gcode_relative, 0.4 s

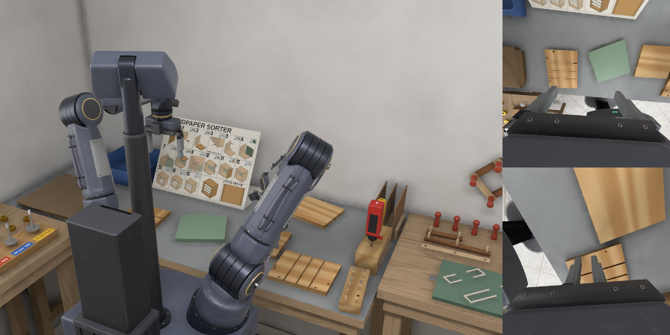R 379 -163 78, 0 1 -100, 96 -26 0, 18. L 442 262 295, 0 0 -100, 0 -100 0, 110. Base. Camera -900 -705 1019, 81 39 -43, 43 -90 0

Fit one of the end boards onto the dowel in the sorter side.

T1 G91 G1 X48.6 Y38.8 Z9.0 A-0.1 B0.1 C-33.9 S58.2
T2 G91 G1 X0.6 Y0.2 Z-0.3
